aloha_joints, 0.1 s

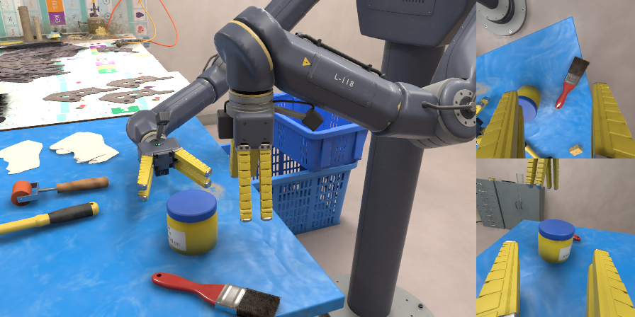R joints 39 20 -41 54 -76 69 -117, 696 -61 74, 21 96 -17, 98 -21 0, 110. L joints 52 11 -30 74 100 -155 -117, 697 176 165, 0 0 -100, 51 86 0, 110. Camera 1077 643 523, -55 -71 -44, -79 61 0
[0.912, 0.198, -0.523, 1.289, 1.748, -2.710, -2.037, 1.00, 0.673, 0.346, -0.712, 0.935, -1.318, 1.212, -2.036, 1.00]

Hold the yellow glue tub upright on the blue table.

[0.919, 0.198, -0.549, 1.277, 1.727, -2.665, -2.058, 1.00, 0.677, 0.330, -0.715, 0.916, -1.320, 1.208, -2.044, 1.00]
